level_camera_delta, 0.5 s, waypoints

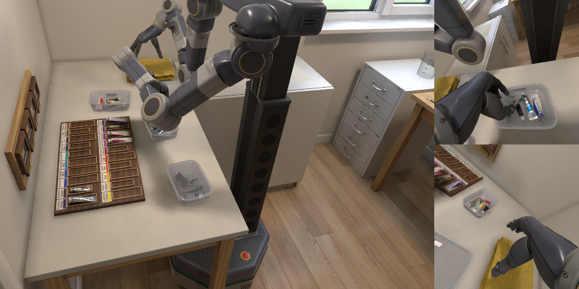R -252 651 1400, 0 100 0, -95 0 -31, 96, tips 15 -12 123, 21 106 124, 4 106 125, -13 107 122, -28 104 102. L -158 716 1088, 8 98 -18, -72 -7 -69, 13, tips 15 -27 125, 15 -67 126, 7 -44 75, -10 -40 66, -22 -39 60. Base. Camera 804, 6 63 78, 100 -9 0

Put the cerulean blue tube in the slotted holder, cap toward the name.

R500500500500500500500t500500500 L515496495517574504499t500500500i500500500m500500500r500500500l500500499
